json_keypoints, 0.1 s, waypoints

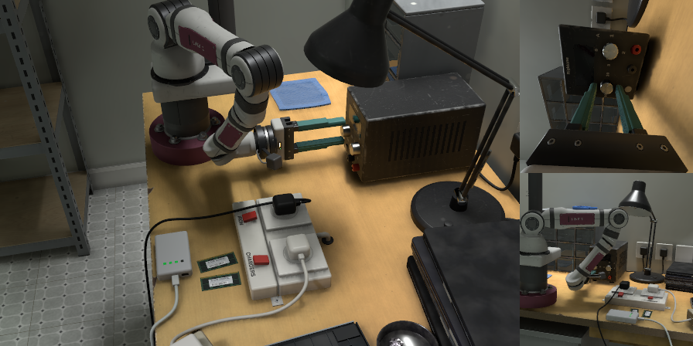R 137 302 74, -1 100 0, 0 0 -100, 36. Camera 1109 -11 774, -78 12 -62, 18 98 -4
{"arm": {"points": [137.7, 181.7, 74.7, 136.7, 301.9, 102.1, 136.7, 301.6, 46.2]}}

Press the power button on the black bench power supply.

{"arm": {"points": [145.4, 169.2, 78.8, 134.8, 288.7, 69.0, 133.2, 285.3, 49.4]}}
